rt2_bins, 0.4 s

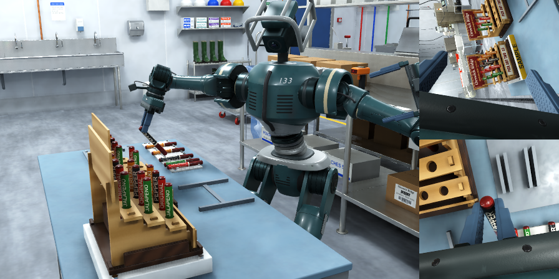R 388 -371 184, 31 -18 -93, -50 -87 0, 17. L 345 445 367, 28 -90 -34, 14 39 -91, 110. Base. Camera 1508 763 567, -77 -58 -26, -59 80 -2

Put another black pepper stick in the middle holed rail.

0 178 156 157 100 81 132 225 128 128 128 128 128 128 0 128 128 128
